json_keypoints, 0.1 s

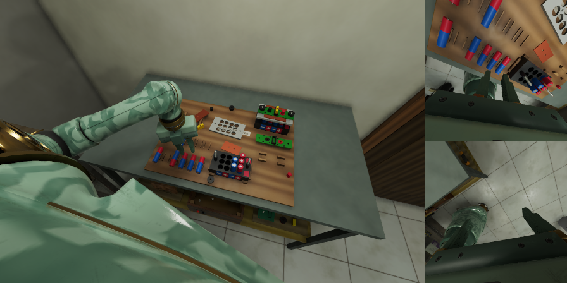R 355 -434 145, 0 0 -100, 0 -100 0, 110. L 343 282 107, 1 -21 -98, 62 -77 17, 25. Base. Head 32 55. Camera 118 39 608, 49 31 -82, 54 -84 0
{"right": {"points": [355.6, -433.9, 264.8, 355.4, -368.7, 144.9, 355.5, -498.7, 144.7]}, "left": {"points": [342.4, 307.9, 224.5, 357.0, 265.2, 111.1, 329.3, 299.5, 103.4]}, "base": [0.0, 0.0, 0.000], "head": [0.566, 0.957]}

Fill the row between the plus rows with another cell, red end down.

{"right": {"points": [355.7, -434.1, 264.6, 355.5, -369.1, 144.7, 355.6, -499.1, 144.6]}, "left": {"points": [298.0, 326.2, 214.8, 331.2, 301.0, 100.1, 308.3, 339.0, 93.8]}, "base": [0.0, 0.1, 0.000]}
